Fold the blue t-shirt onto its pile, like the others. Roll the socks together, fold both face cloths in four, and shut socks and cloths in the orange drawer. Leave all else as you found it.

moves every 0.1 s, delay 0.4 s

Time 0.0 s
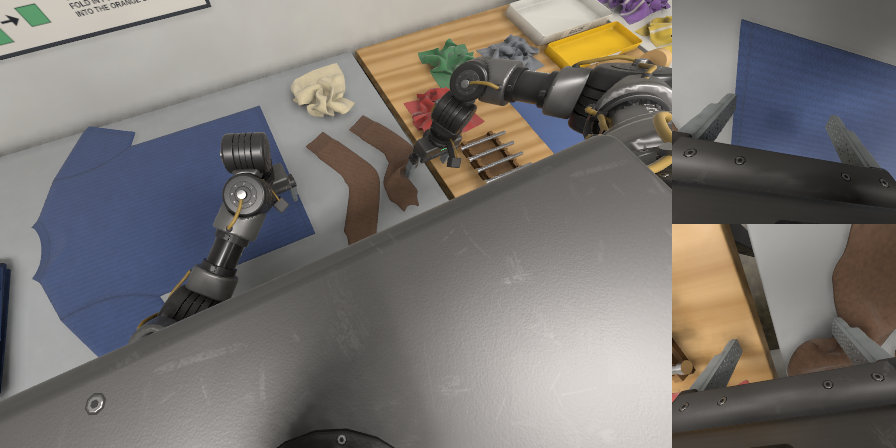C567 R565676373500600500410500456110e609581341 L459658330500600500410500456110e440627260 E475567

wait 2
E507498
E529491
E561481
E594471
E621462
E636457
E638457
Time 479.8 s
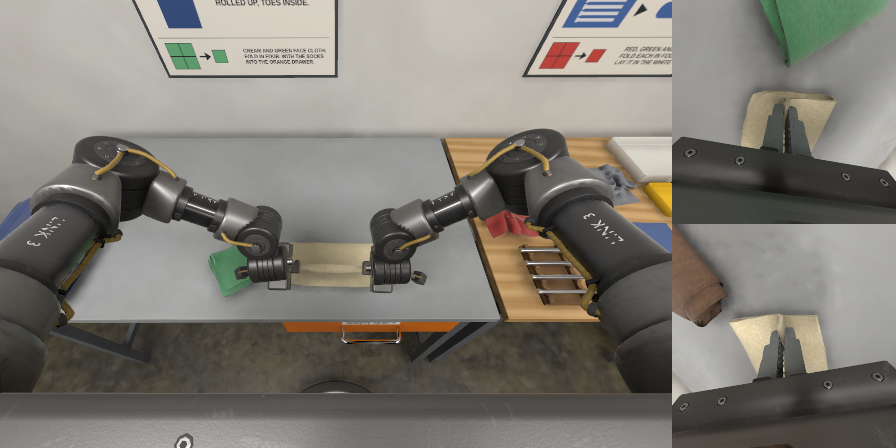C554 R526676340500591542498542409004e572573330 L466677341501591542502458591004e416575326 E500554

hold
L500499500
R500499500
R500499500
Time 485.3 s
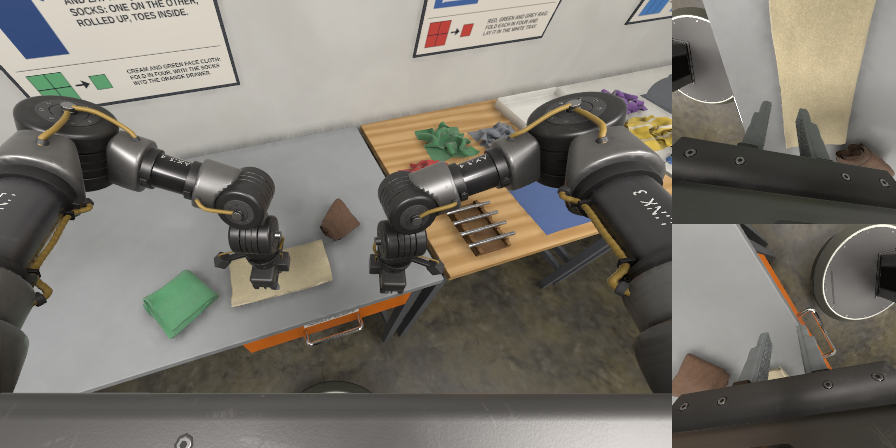C554 R528659323500600505499505400032e580560332 L463658324500600505502495600032e411560328 E500554

hold
L499500505499507501503
L500500509498514501504
L501501511498516501500
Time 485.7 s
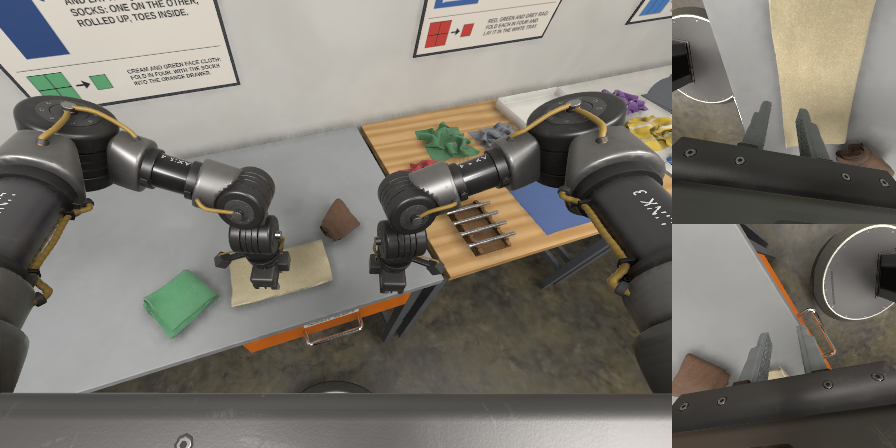C554 R528659323500600505499505400032e580560332 L463658324500600505502495600032e410560328 E500554

L502502512498516502500
L503502511498516502500
L504502511498516501504
L505502511498515501500
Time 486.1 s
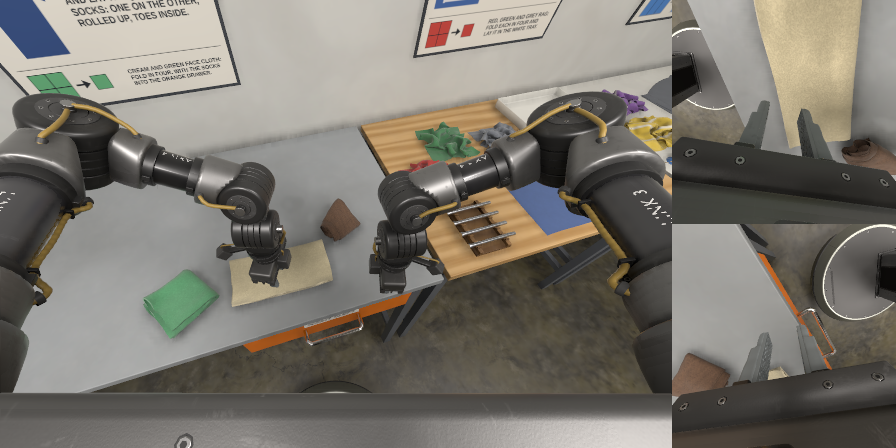C554 R528658323500600505499505400032e580560332 L463658326500600504513496599036e411559328 E500554

L507503511498516502500
L508503511499516502500
L509503511499515502503
L509503511498516501500e518497503
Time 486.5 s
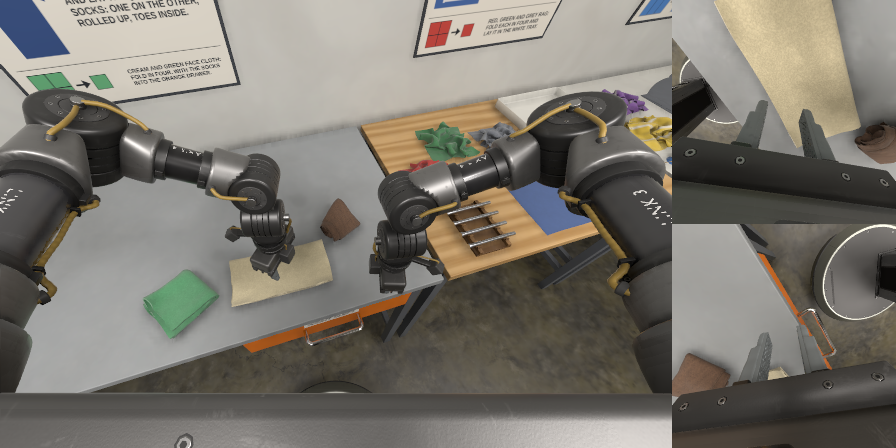C554 R528659323500600505499505400032e580560332 L465659332498600500539500592040e414559329 E500554

L510504511498516501500e520496503
L510505511498516502500
L513506510498516502500
L515507510498516501500
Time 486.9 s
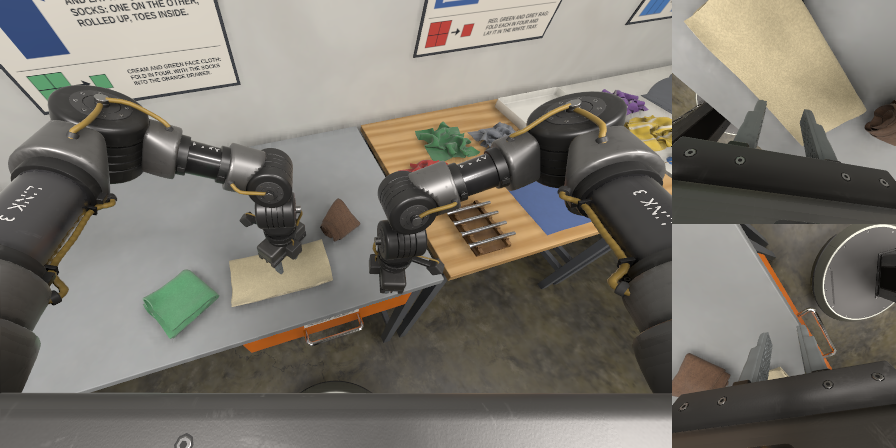C554 R528659323500600505499505400032e580560332 L468661337495600498560504580043e420558330 E500554

L517508511498516501500
L519509512499516502500
L520510511499516502500
L522511511498516501500
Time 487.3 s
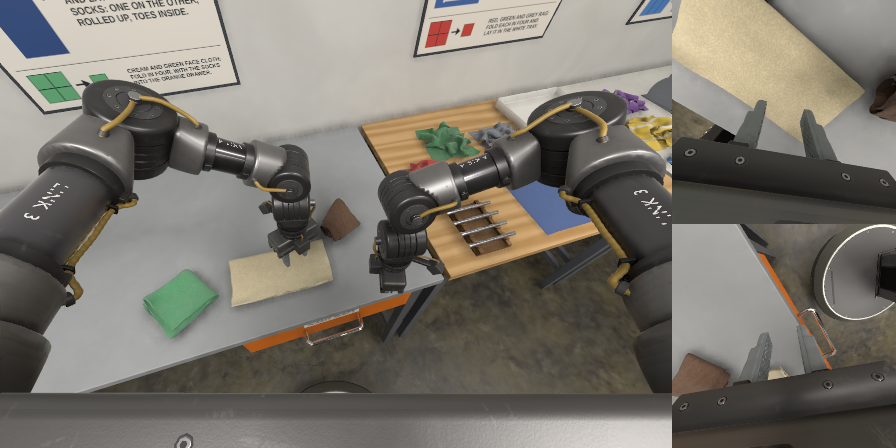C554 R528658323500600505499505400032e580560332 L473663342492600496578508562043e430557332 E500554

L522511511498514501500
L514507507500509501500
hold
hold
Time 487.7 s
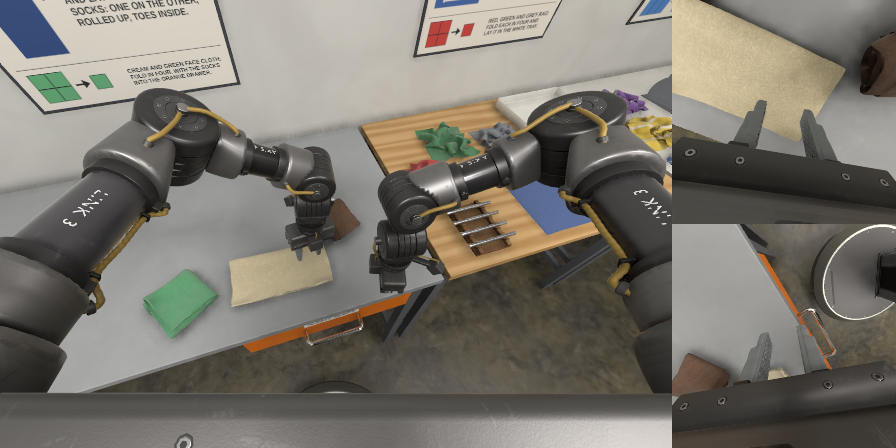C554 R528658323500600505499505400032e580560332 L482667347489599496590512541043e443560331 E500554

hold
hold
hold
L506518499499502500500e507521494
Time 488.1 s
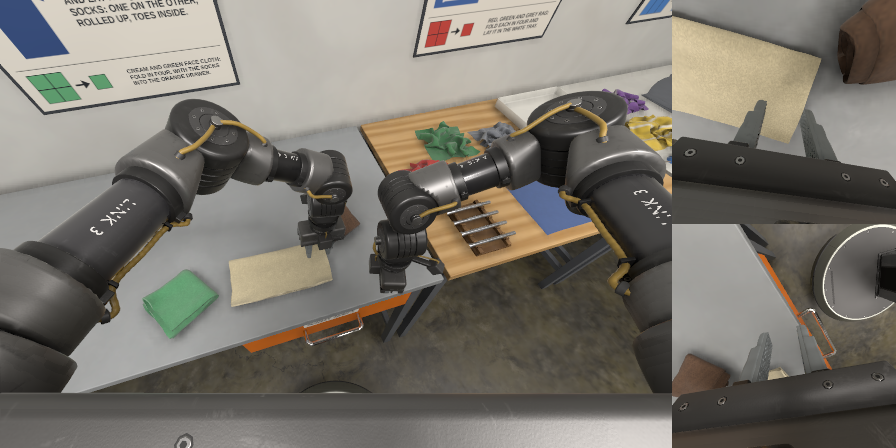C554 R528658323500600505499505400032e579560332 L486670349487599496594513530043e453563329 E500554

L510533498499503500500e515536489
L508525497
L503508499
hold
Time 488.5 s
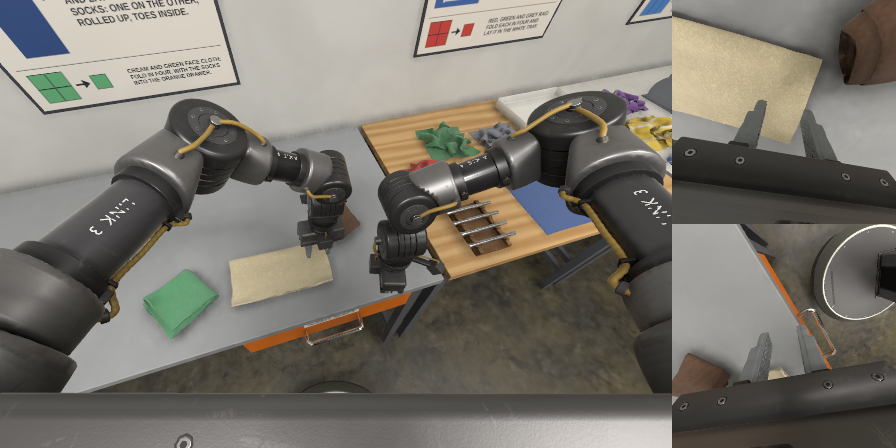C554 R528658323500600505499505400032e580560332 L486670349488599496594513531043e453562330 E500554

hold
hold
hold
hold
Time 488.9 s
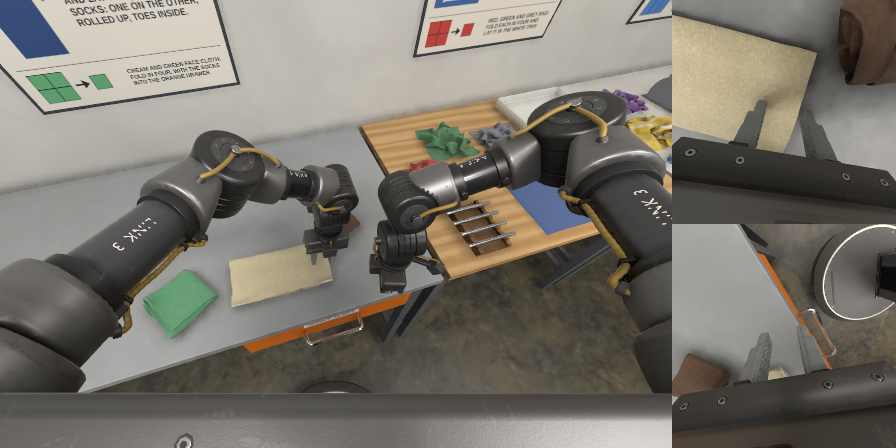C554 R528658323500600505499505400032e580560332 L489679349487599496595513528043e457572326 E500554

L500502500
L499503500
L499503499
L500502500
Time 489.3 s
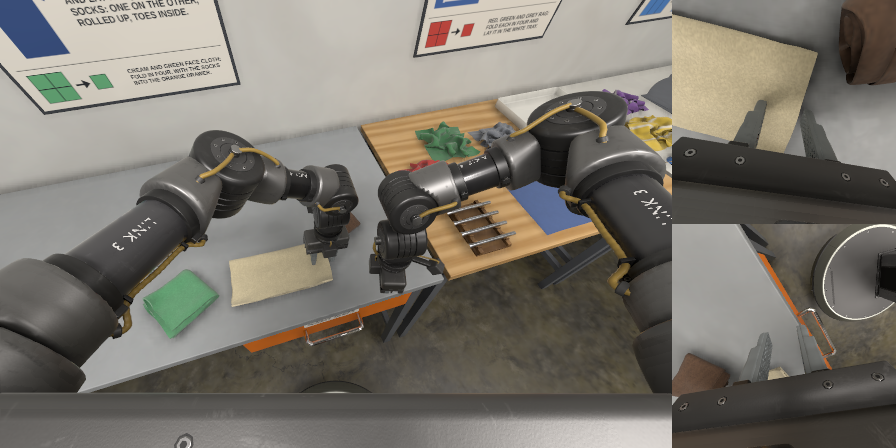C554 R528658323500600505499505400032e580560332 L489679349487599496595513528043e457572326 E500554

L500502500
L500503499500501500500
L500503500
L500503500
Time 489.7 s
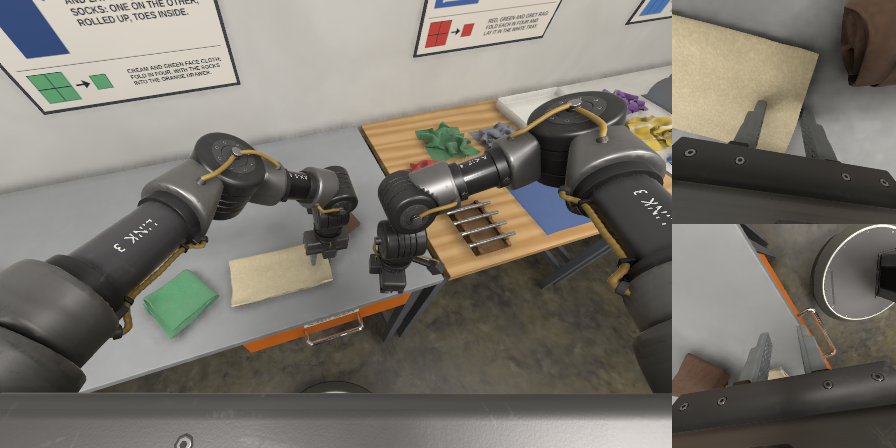C554 R528658323500600505499505400032e580560332 L489680349487599496595513528043e457573326 E500554

hold
hold
L499503500500500500494
L498503499
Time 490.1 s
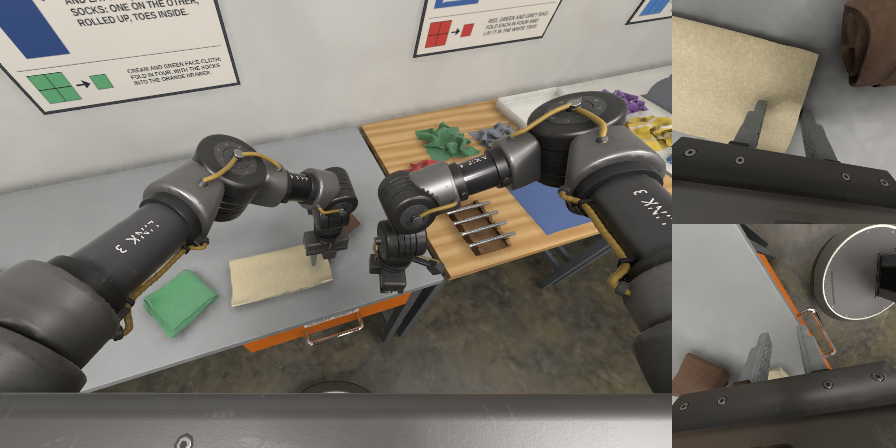C554 R528658323500600505499505400032e580560333 L489681349487599496595513527042e457574326 E500554

L497502499500500500488
L496502499
L496502499500500500493
L495502498
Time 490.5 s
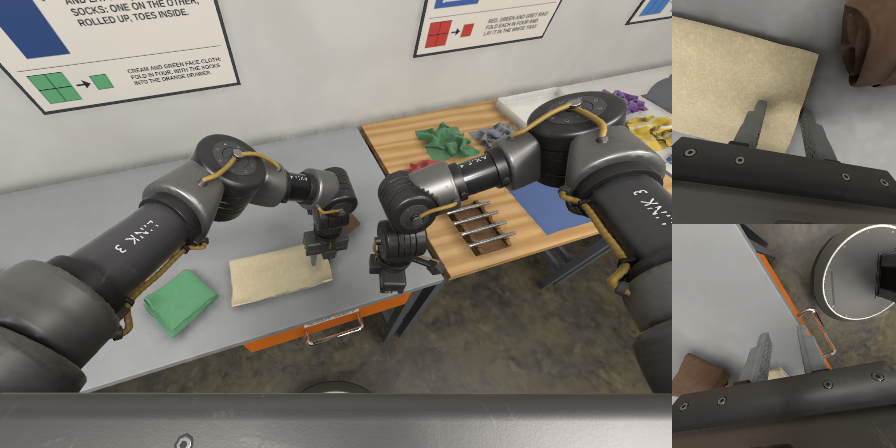C554 R528658323500600505499505400032e580560333 L489681349488599496595513527037e457574326 E500554

L496502498499500500494
L496503499
L497503499500500499493
L496502498
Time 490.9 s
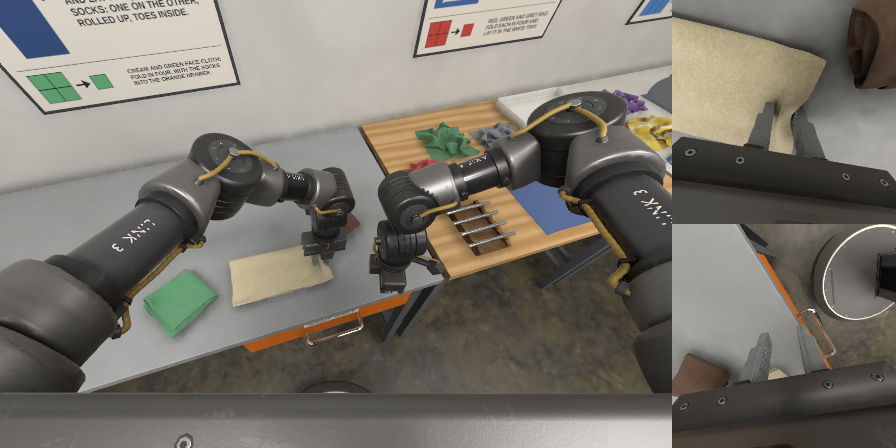C554 R528658323500600505499505400032e580560332 L488681349487599496595513527024e456573327 E500554

L496503499500500500493
L495503499500500500493
L495502499500500500495
L496502499500499500495
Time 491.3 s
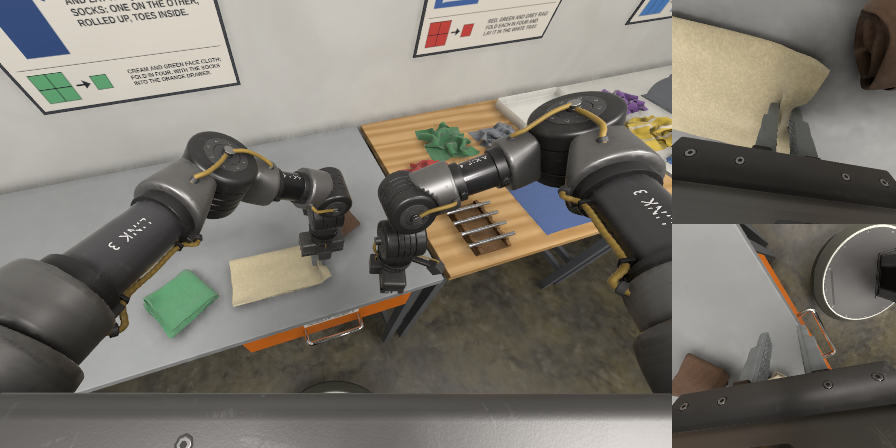C554 R528658323500600505499505400032e580560333 L486681348488599496595513527014e454573327 E500554

L498503499500499500495
hold
hold
hold
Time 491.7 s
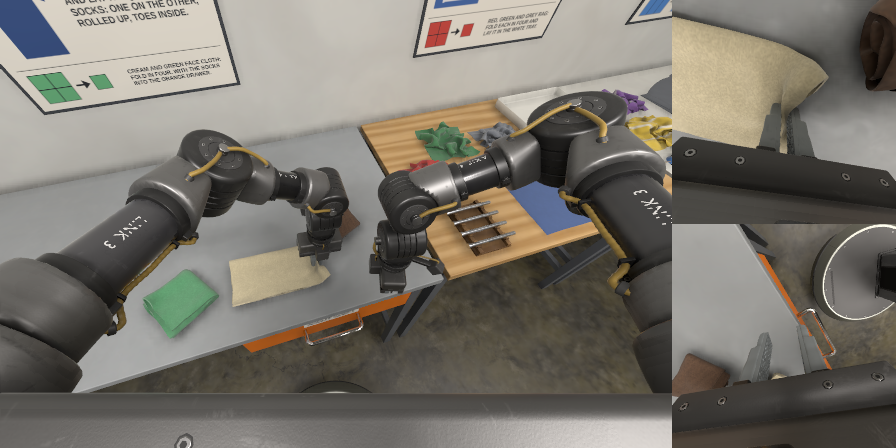C554 R528658323500600505499505400032e580560333 L485681348487599496595513527009e452573328 E500554

L498496499500501499500
L497488499
L495484499500500498500
L494483499500500498500
L492481498500500496500
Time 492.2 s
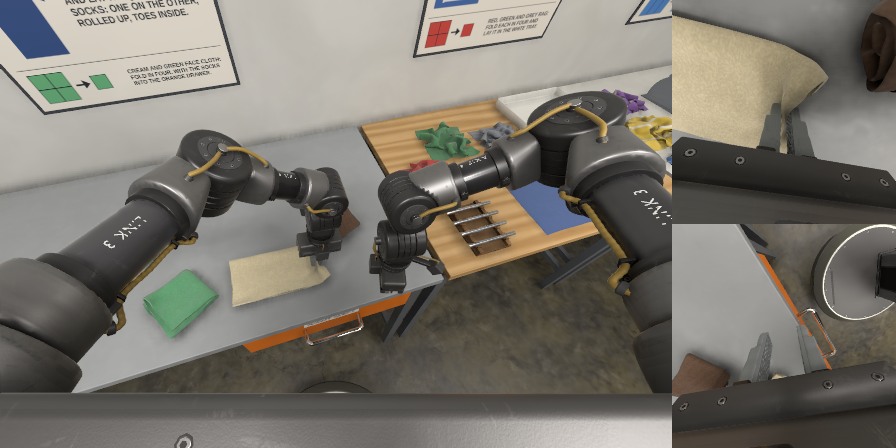C554 R528658323500600505499505400032e580560332 L485681348487599496595513528009e452573328 E500554

L490480497501500494500
L485479496502500493500
L481480494502500493500
L479483494502500492500
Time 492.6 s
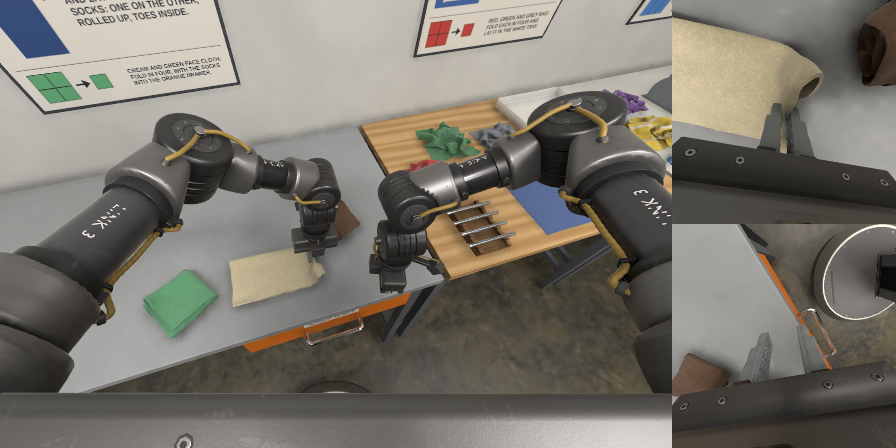C554 R528658323500600505499505400032e580560332 L483674347491600497596510527008e446568330 E500554

L477484494502500490500
L475487493502500489500
L473491492503500488500e443494486
L472496492503500488500
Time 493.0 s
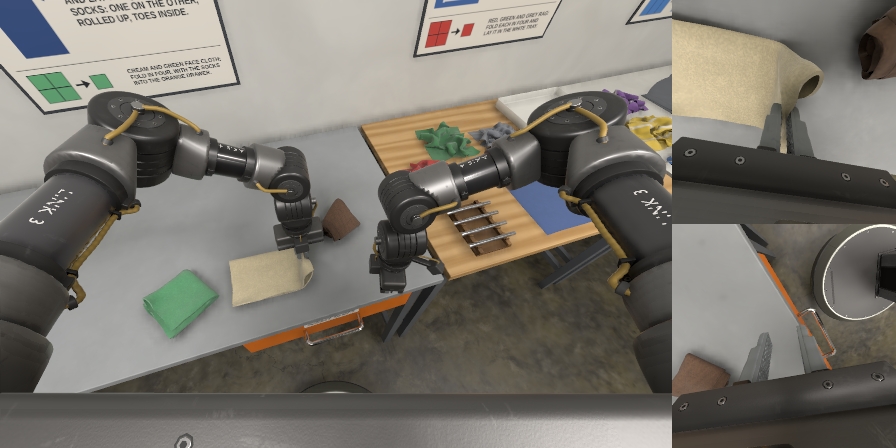C554 R528658323500600505499505400032e580560332 L476665345501600500596499527008e429561331 E500554

L472499493503500487500
L472503493503500486500
L474505493503500487500
L484504495502500492500
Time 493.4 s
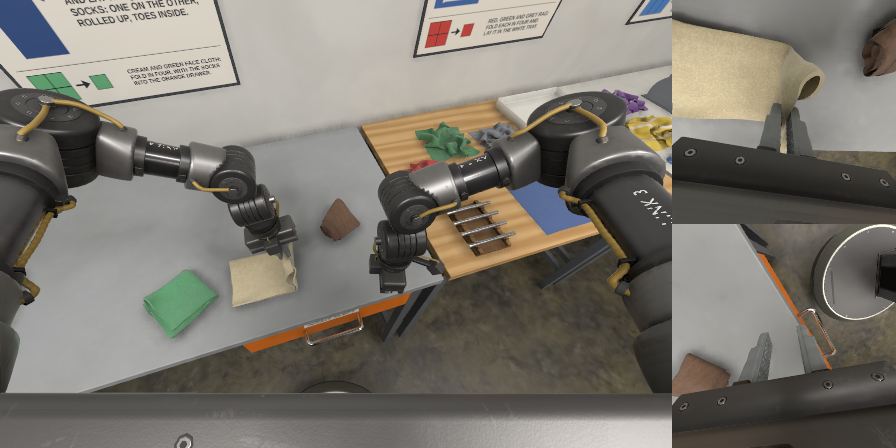C554 R528659323500600505499505400032e580560332 L464660342517598505595482527008e406557327 E500554

hold
L501500500
hold
hold
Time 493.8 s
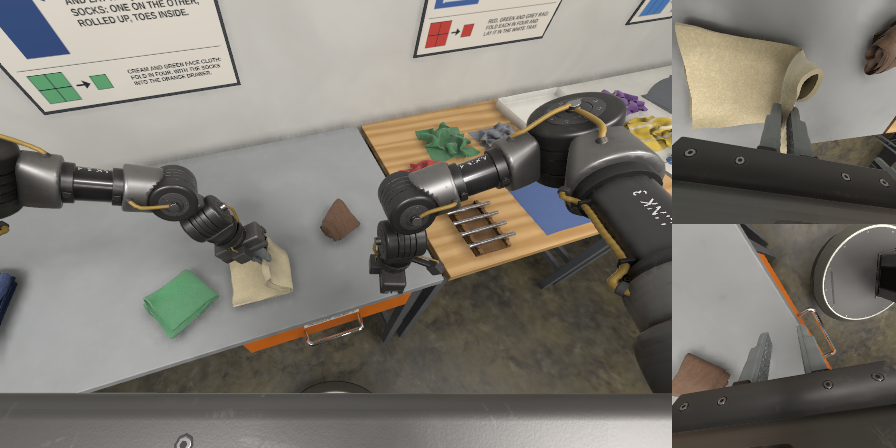C554 R528659323500600505499505400032e580560332 L453661339535593510590464526008e382561315 E500554

hold
L498500499
hold
L500500500
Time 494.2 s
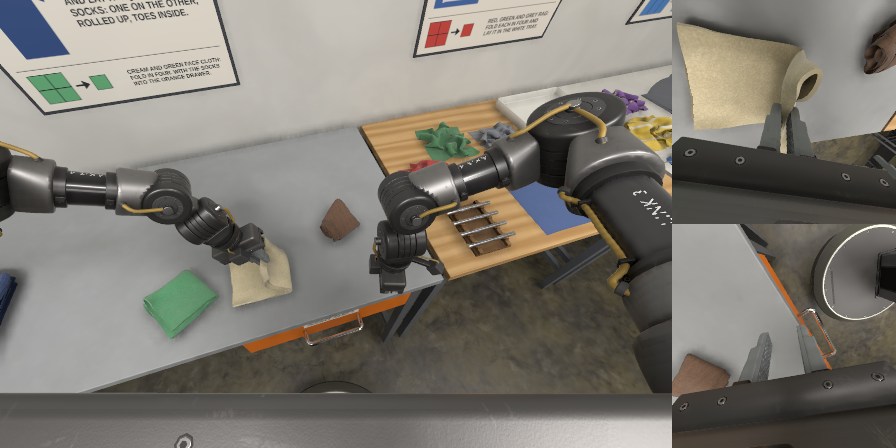C554 R528659323500600505499505400032e579560332 L453661338536593510589463525008e379562313 E500554

hold
hold
hold
L490505496501499496500
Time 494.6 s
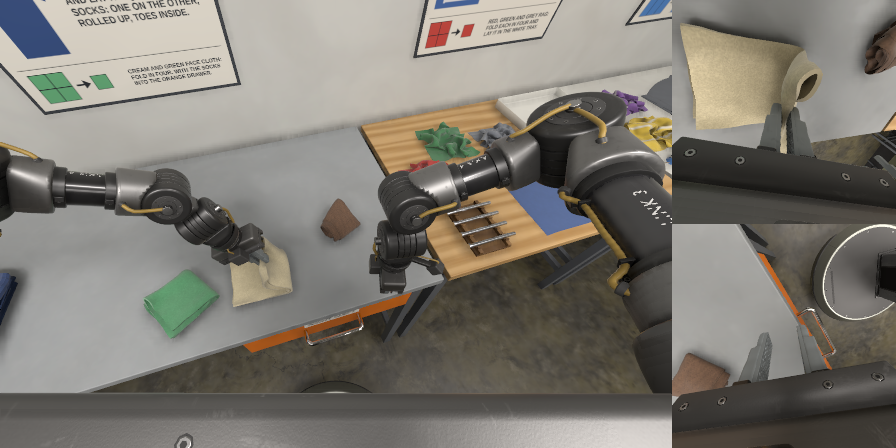C554 R528659323500600505499505400032e580560332 L453661338536593510589463525008e380562313 E500554

L480510492502498492500
L477513491503498490500
L479514492503499491500
L481516493503499492500
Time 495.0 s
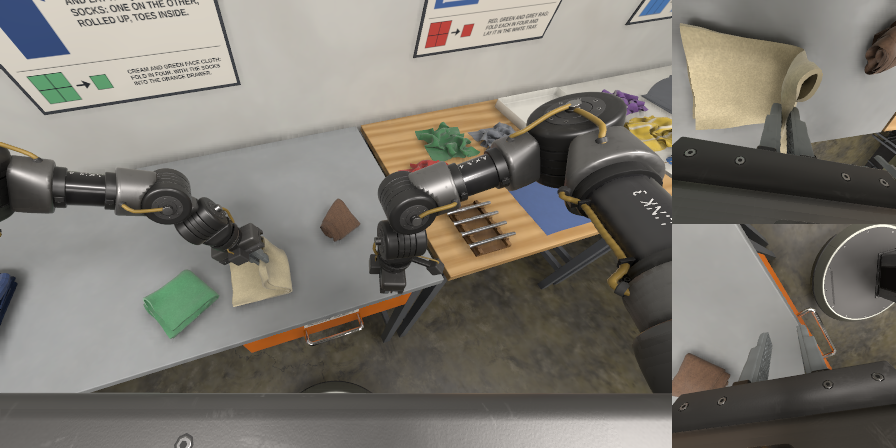C554 R528659323500600505499505400032e580560332 L452662338537593510589462525008e380562313 E500554

L484518494502498493500
L486520494502498493500
L488520495502499494500
L492513497502499496500
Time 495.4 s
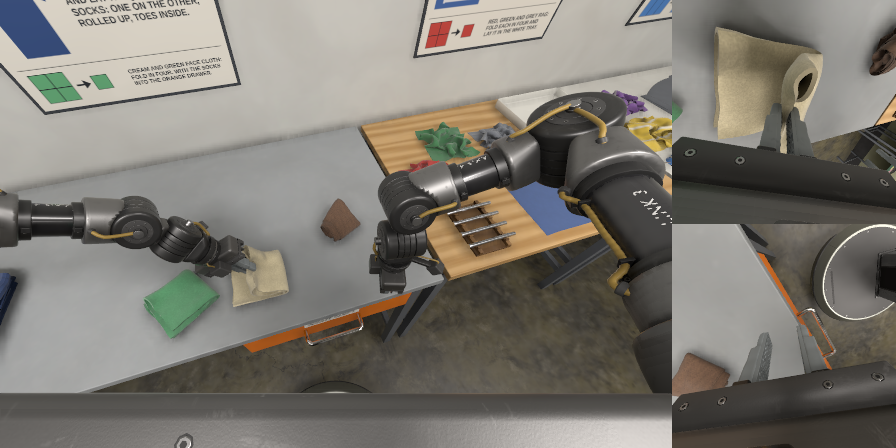C554 R528659323500600505499505400032e580560332 L443668335548587514583450525008e369567302 E500554

L497504499
L500500500500500500500
hold
L501499500500500501510
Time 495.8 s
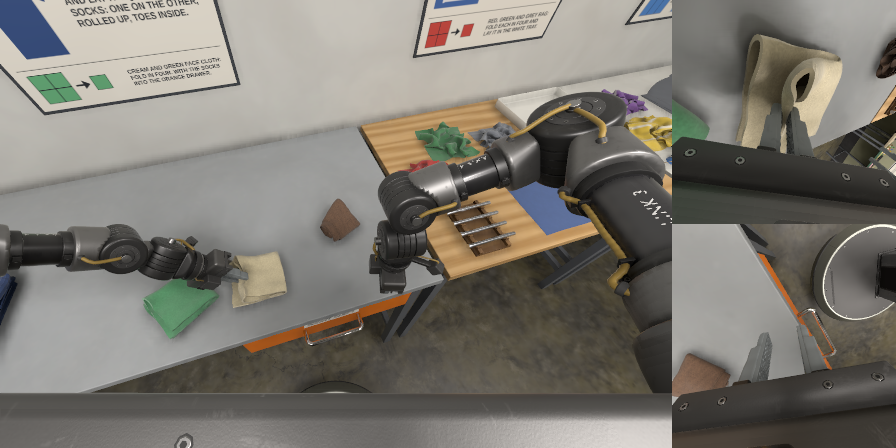C554 R528659323500600505499505400032e580560332 L437676332556581518577442525008e364574293 E500554

L501498500499500502509
L501497500499501502517
L500496500499501503500e502493506
L498496499499500504512e502491507
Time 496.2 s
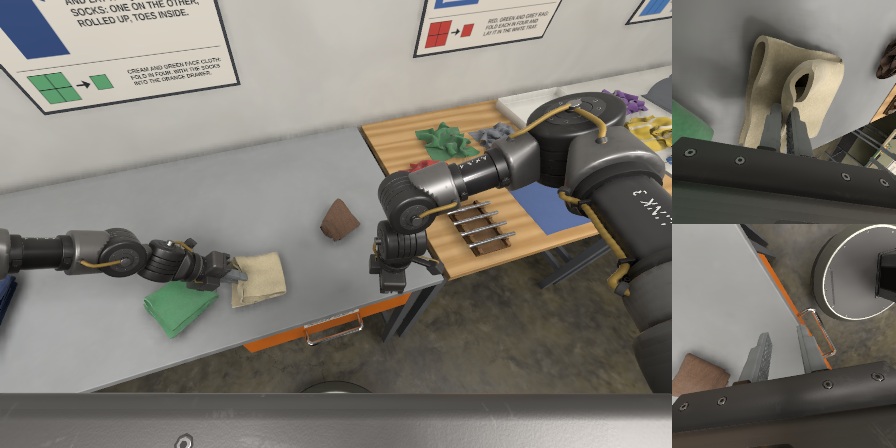C554 R528659323500600505499505400032e580560332 L437676332556581518577441525008e363575292 E500554

L497496499498500506500e502492506
L495498498498500506500e502493505
L493498498498500505500e501494503
L491500496498500504500e499494501
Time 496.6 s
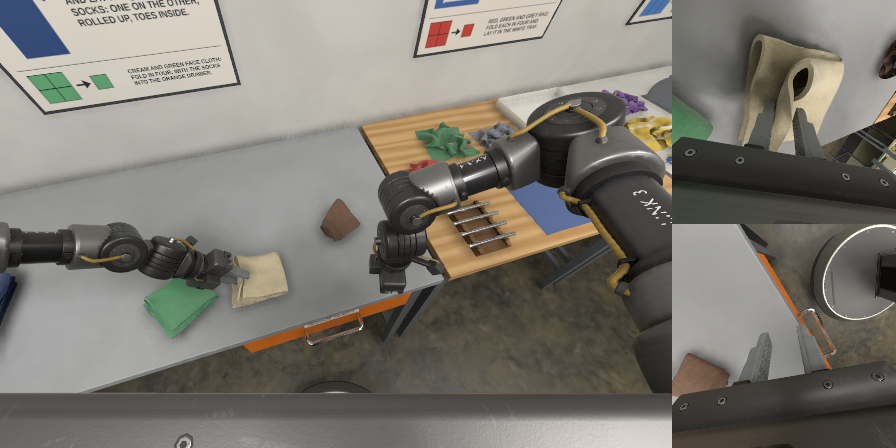C554 R528659323500600505499505400032e580560332 L437675332554583517579444525024e364573294 E500554

L490500497499500504500e498496499
L489500497499500503503e497496498
L488500495499500503500
L487500495499500503500
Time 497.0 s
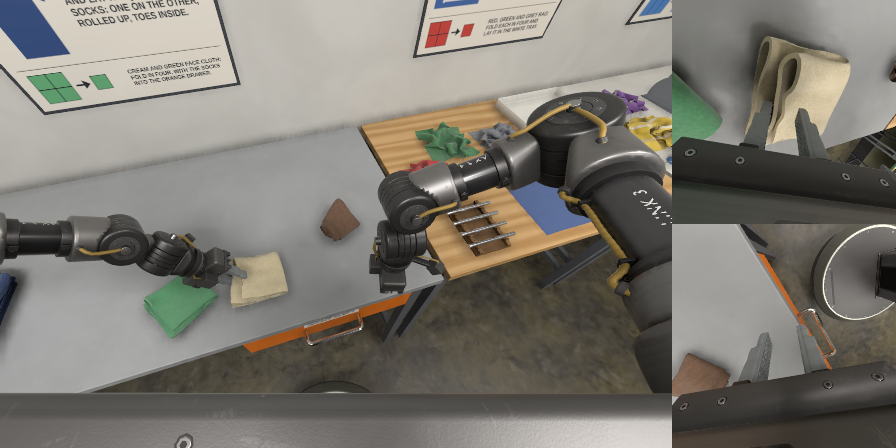C554 R528659323500600505499505400032e580560332 L434674331546588514583452527030e364570296 E500554

L486499496499500504500
L485497496499500504500
L484489495498500507500
L484480494496500511500
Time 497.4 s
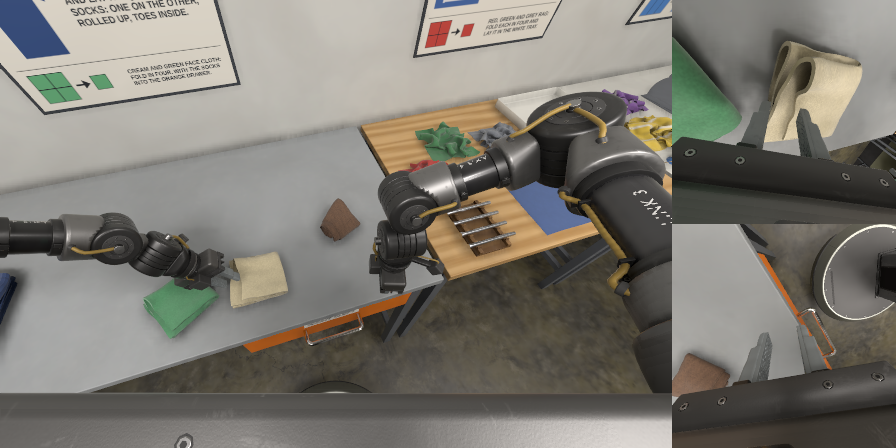C554 R528659323500600505499505400032e580560332 L429674329542590513585456528033e363568295 E500554

L489475497496500512500
L495476499497500510500
L498477499497500509500
L499479499497500509500
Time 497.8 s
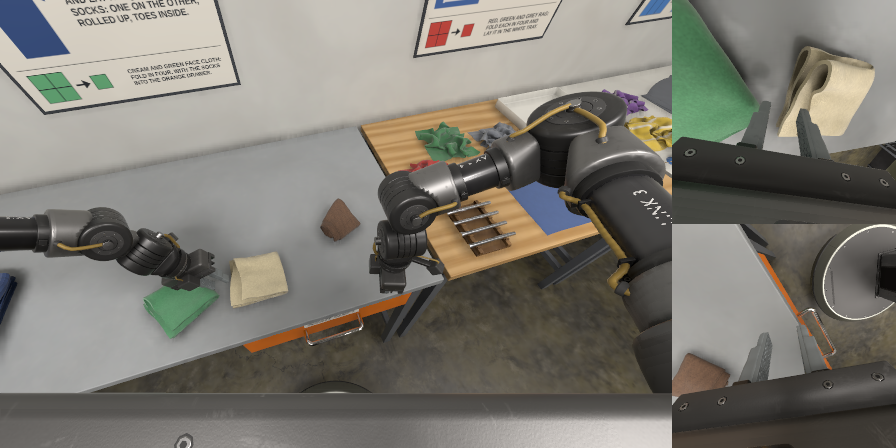C554 R528659323500600505499505400032e580560332 L422671327534594511589465529033e361565293 E500554

L499487500
L500496500499500502500
hold
hold
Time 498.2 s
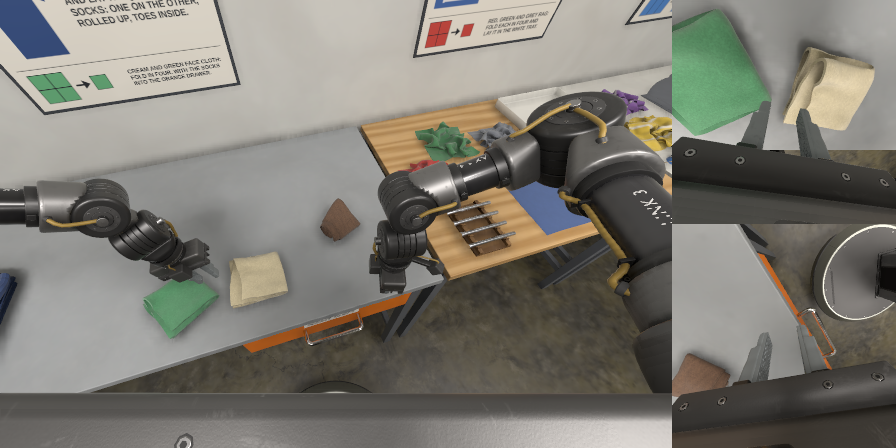C554 R528659323500600505499505400032e580560332 L420660326519598506593480530033e362556297 E500554

L500500500
hold
hold
L501499500
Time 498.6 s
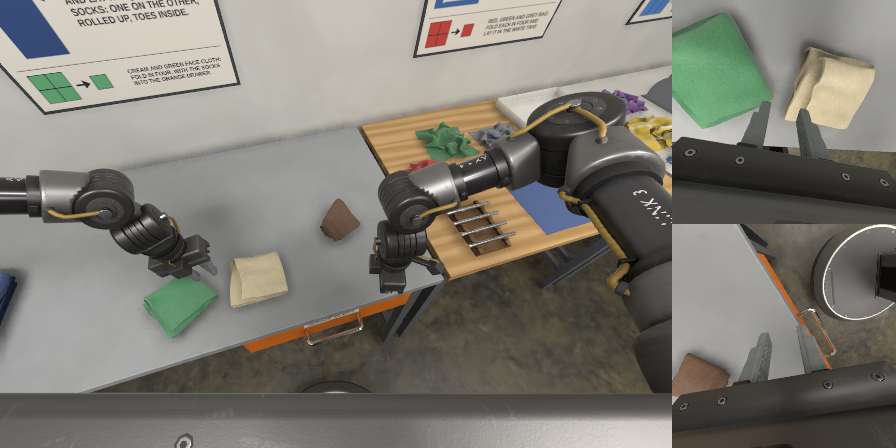C554 R528659323500600505499505400032e580560332 L420658327516599505594483531033e364554300 E500554

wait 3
B498500505
B491500518
B482499536
R498498497 L498499497 B475499551
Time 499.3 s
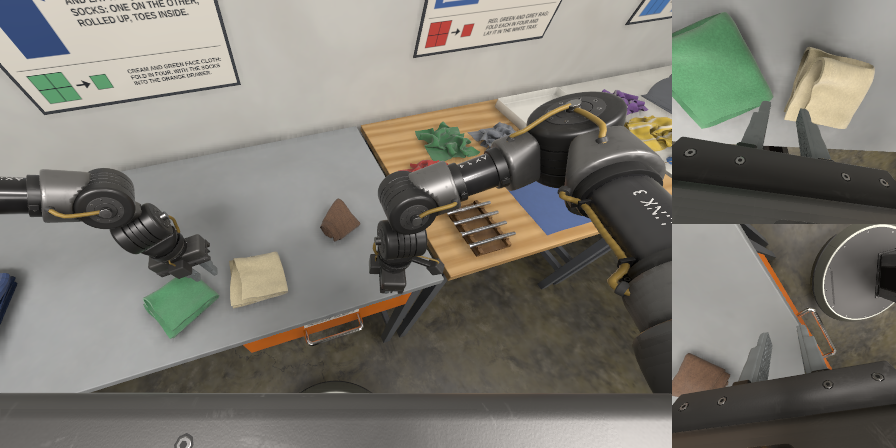C554 R528659323500600505499505400032e580560332 L420658327516599505594483531033e364553300 E500554

B472499558
L498499497 B471498558
B475499551
B483499533
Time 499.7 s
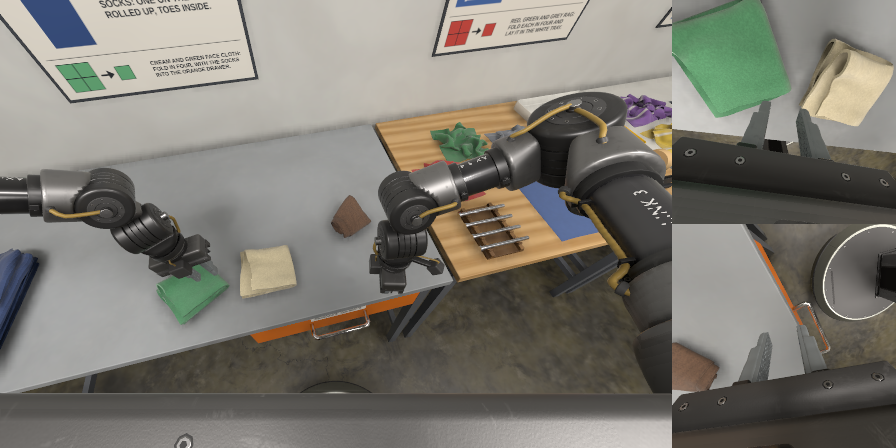C554 R528659322500600505499505400032e581560330 L419658326516599504594484531033e365553302 E500554

L504500503 B492500516
R503502503 L504501504
hold
hold
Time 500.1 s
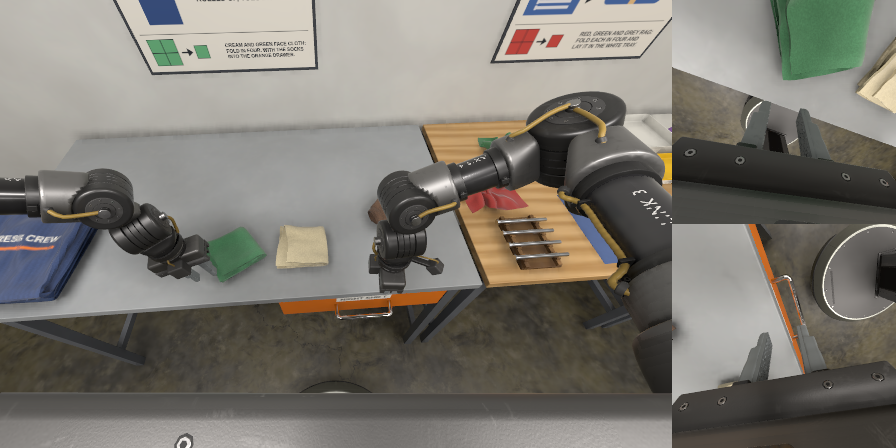C554 R529658324501600506499506400032e582560334 L420658327516598505594483531033e366554303 E500554

hold
hold
hold
hold
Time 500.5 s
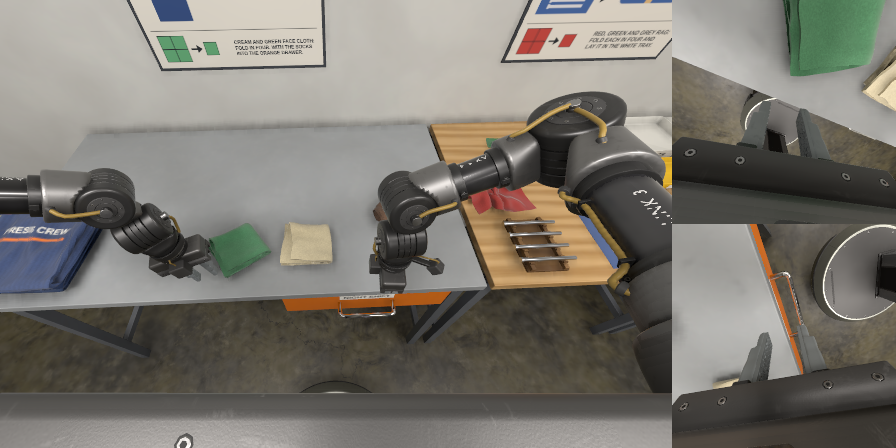C554 R528659323500600505499505400032e579560331 L420658326516599505594483531033e364554299 E500554

hold
hold
hold
R500501499 L500499499
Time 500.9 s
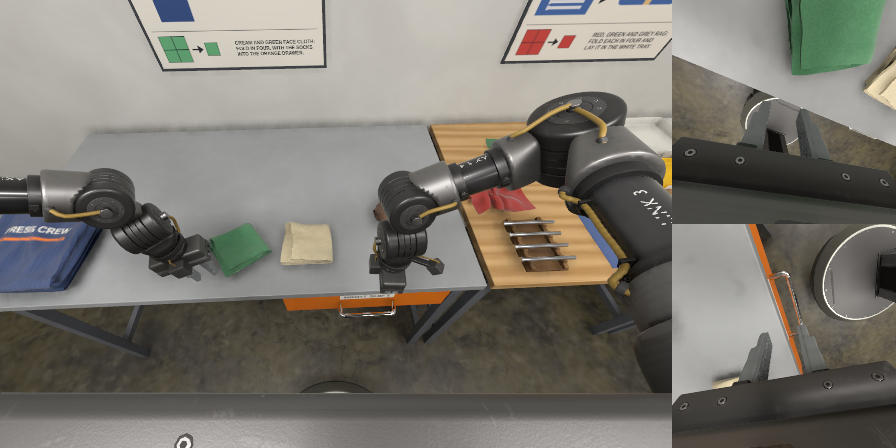C554 R528658323500600505499505400032e580560333 L420658327516599505594483531033e365554300 E500554

R500505500e500505500 Le499501499
R500510500e500510500 Le498503498
R500513500e500513500 Le497505498
R500515501e500515500 Le497506497
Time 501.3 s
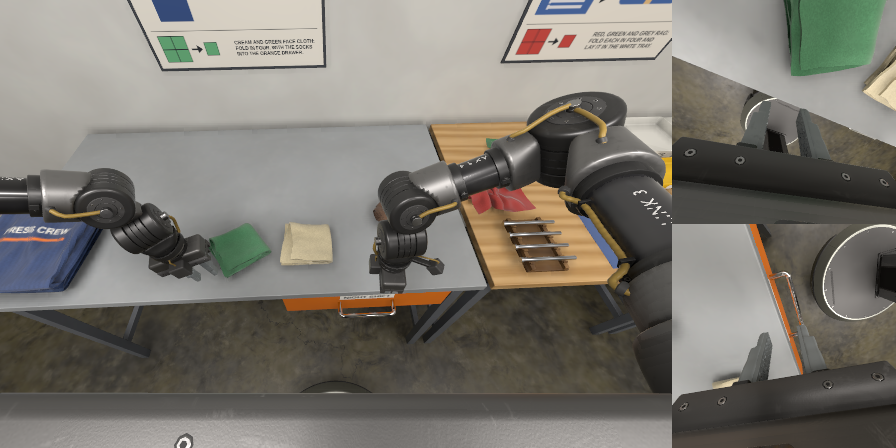C554 R528659323500600505499505400032e580560332 L420658327516599505594483531033e364554300 E500554

R500517500e500517500 L500499500e497506497
R500518500e500518500 Le498506498
R501518500e500518500 Le498506497
R501517500e500517500 Le497507497
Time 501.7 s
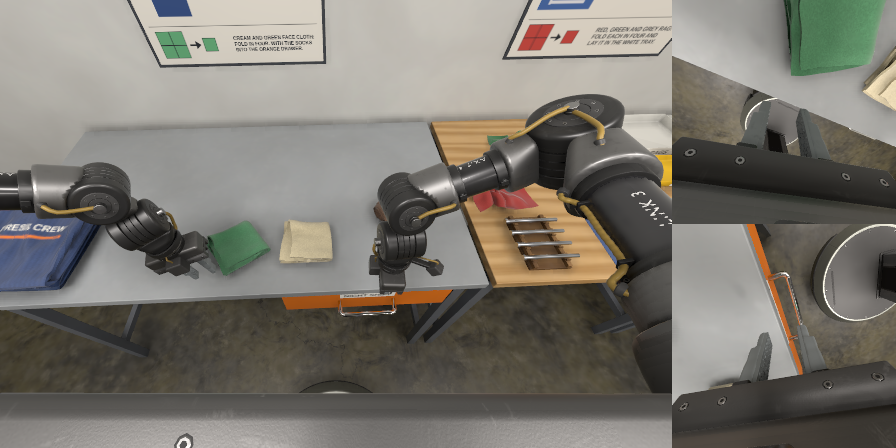C554 R528659323500600505499505400032e580560332 L420654327516599505594483531033e364551299 E500554

R500515500e500516500 Le498507497
R500512500e500513500 Le499506498
R500509500e500509500 L500501500e500504498
R500505500 Le499503499
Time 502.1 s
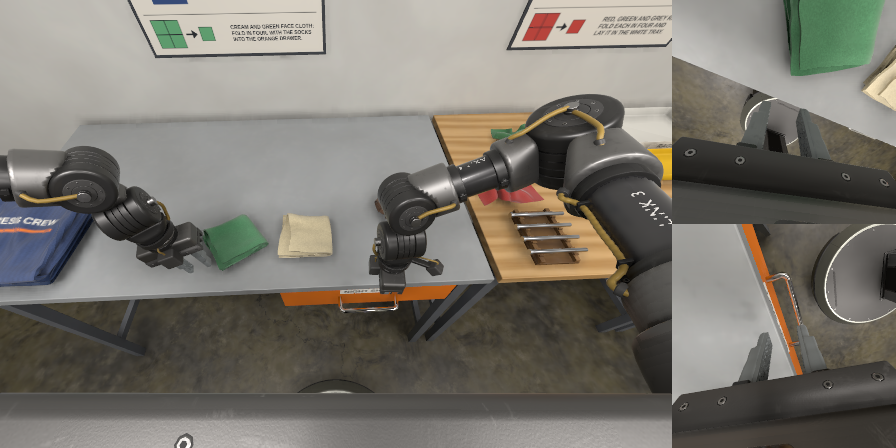C554 R528659323500600505499505400032e580560332 L420646327516599505594483531033e363546298 E500554

hold
hold
hold
hold
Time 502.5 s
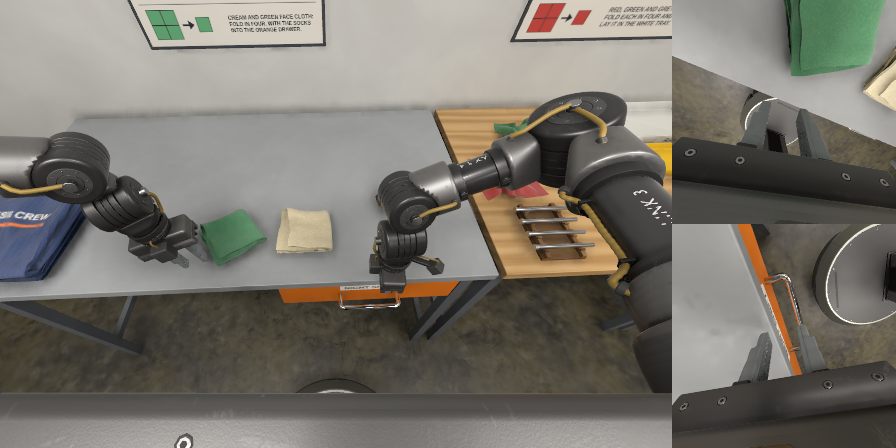C554 R528659323500600505499505400032e580560332 L420641327516599505594483531033e362543297 E500554

R502503490504497503503
R504506480509495507504
R505508478510494509500
R505509481510494509500 L501499499
R504511486511495507500
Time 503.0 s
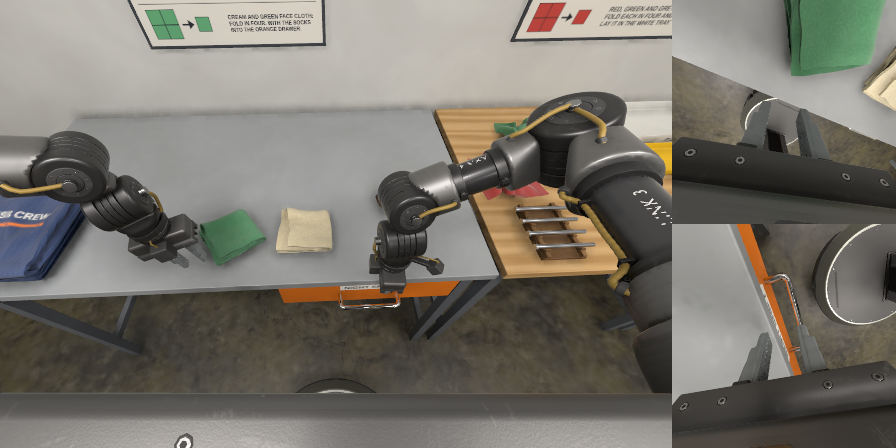C554 R528659323500600506499506400032e580560332 L420640327516599505594483531033e362543297 E500554

R503512488511497506500
R502514490511498507500
R503515491511498507503
R503514493510498506500
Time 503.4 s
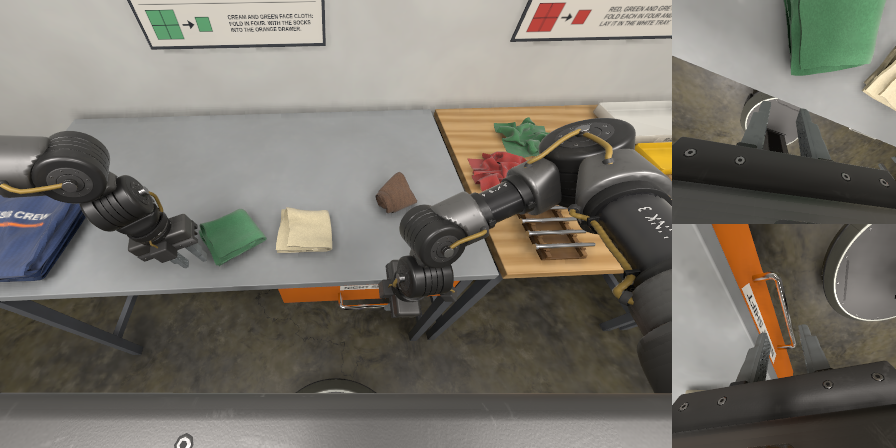C554 R530662314486597520506521402036e588567329 L420640327516599505594483531033e362543297 E500554

R500511495508498505500e545533460
R499509499507499505500
R499510502507499504500e539535448
R499512505508498504500e528537448
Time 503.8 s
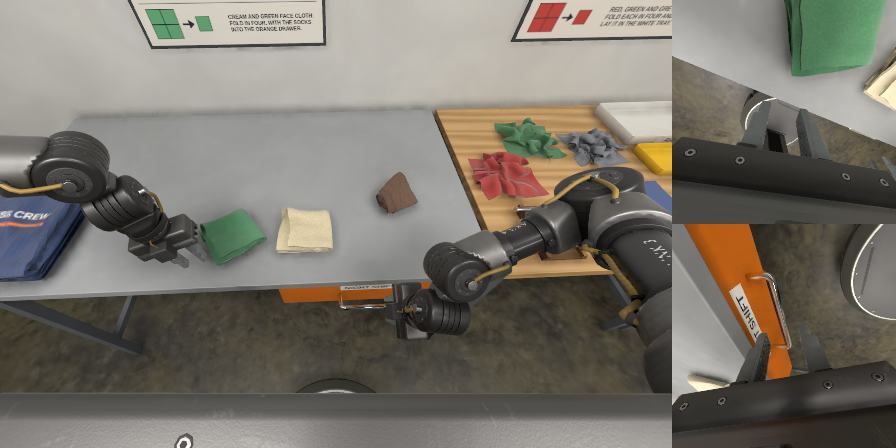C554 R532669310476591535507537407036e600582321 L420640327516599505594483531033e362543297 E500554

R499514508509498504500e515531458
R498515512509498504500e504523472
R495516515509498505500e497518484
R492516517509498505500
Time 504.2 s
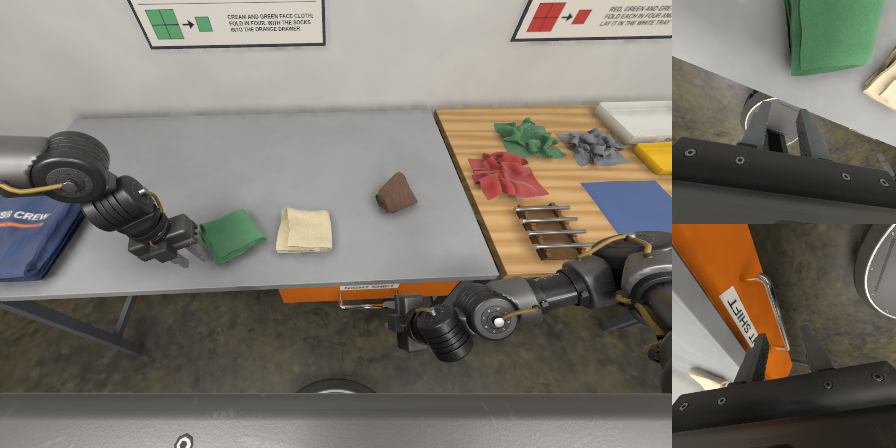C554 R532674309471586543506546411039e617596303 L420640327516599505594483531033e362543297 E500554

R494510513507498503500
R497503506
hold
hold
